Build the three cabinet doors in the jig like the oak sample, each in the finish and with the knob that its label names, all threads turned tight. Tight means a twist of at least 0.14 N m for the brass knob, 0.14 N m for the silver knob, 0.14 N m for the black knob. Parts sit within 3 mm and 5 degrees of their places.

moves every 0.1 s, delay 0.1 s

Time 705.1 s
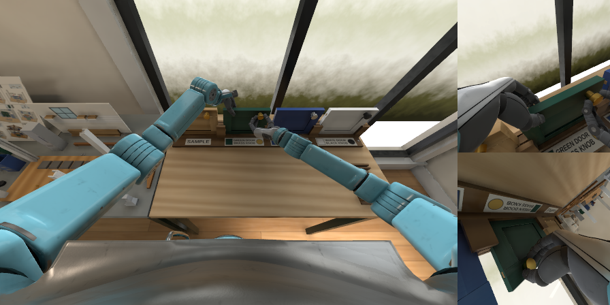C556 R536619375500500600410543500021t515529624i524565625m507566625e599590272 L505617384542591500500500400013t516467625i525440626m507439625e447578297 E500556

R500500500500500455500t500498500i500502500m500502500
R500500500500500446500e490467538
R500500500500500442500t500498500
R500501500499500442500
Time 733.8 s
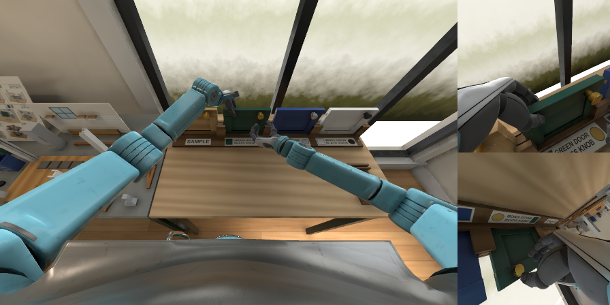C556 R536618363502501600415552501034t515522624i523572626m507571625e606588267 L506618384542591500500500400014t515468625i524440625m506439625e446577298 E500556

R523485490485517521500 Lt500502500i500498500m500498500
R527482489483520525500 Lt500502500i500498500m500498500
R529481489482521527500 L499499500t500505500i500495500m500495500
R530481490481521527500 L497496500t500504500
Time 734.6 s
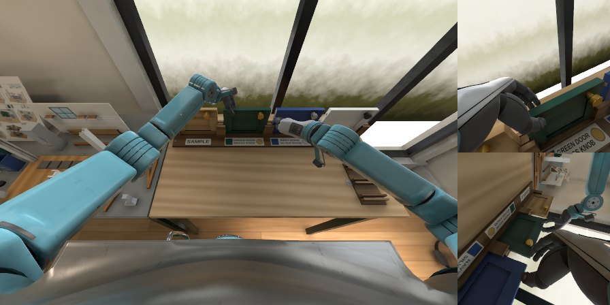C556 R559606353530559575408497539034t515522624i523572626m507571625e617582258 L504613383542591500500500400026t515474624i524433625m506434625e443577298 E500556

R533482491482522527500 L462481485503504504500m500499500
R533482491481522527500 L452486479504505506500
R534483491481521527500 L446489474505506507500
R533484491482520526500 L443491472505507508500e444504478
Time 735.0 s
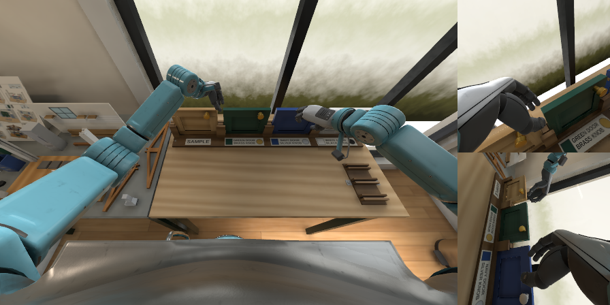C556 R573600348520586547430479568034t515522624i523572626m507571625e624574254 L488605378537593503495505400025t515473624i524433625m506433625e428580295 E500556

R531486491483519524500 L443492472505507508500
R523489493487515518500 L442492472504507507500
R515493496492509512500 L442492472504507507500
R508497498496504506500 L442491472505507508500
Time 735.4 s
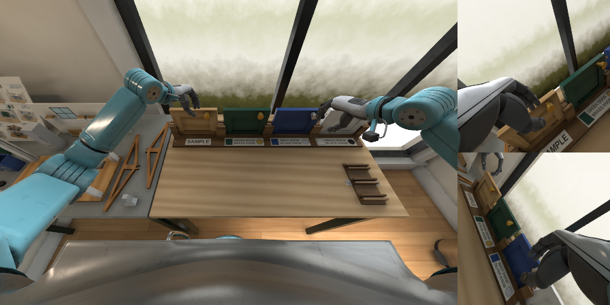C556 R584595344497597522459478589034t515522624i523572626m507571625e629565249 L464601367527596507485511402025t515473624i524433625m506433625e405581284 E500556

L443492472505507508500
L443492472505507508500
L443492472505507507500
L444492473505507507500
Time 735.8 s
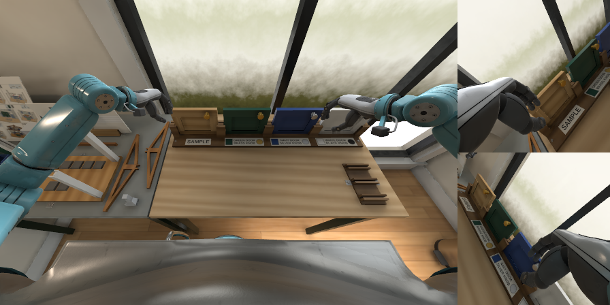C556 R586594343492598519463479591034t515522624i523572626m507571625e630563248 L440598355517598513474517405025t515473624i524433625m506433625e385576269 E500556

L449492475504506507500
L462494482503504505500
L475496488502503503500
L488498494
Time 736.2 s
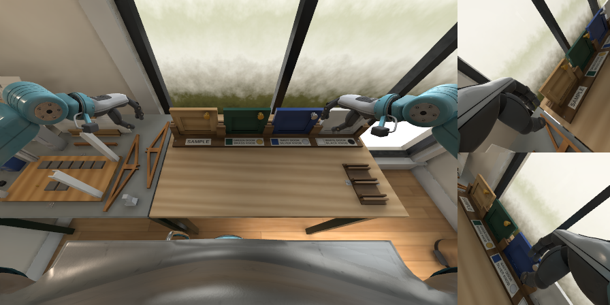C556 R586594343492598519463479591034t515522624i523572626m507571625e630564248 L419594345509598518464520409025t515473624i524433625m506433625e371563252 E500556

L496499499
L500501500500500500500
hold
L500500500
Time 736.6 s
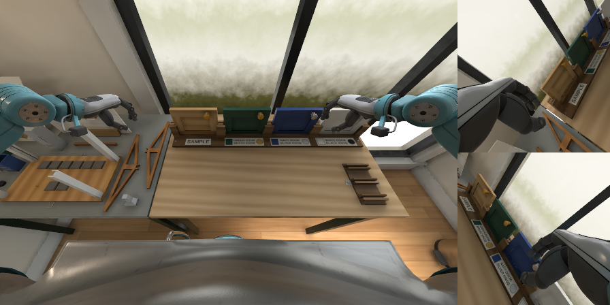C556 R586594343493598519463479591034t515522624i523572626m507571625e630564248 L415594344508598519463521410025t515473624i524433625m506433625e369559249 E500556

hold
hold
hold
hold
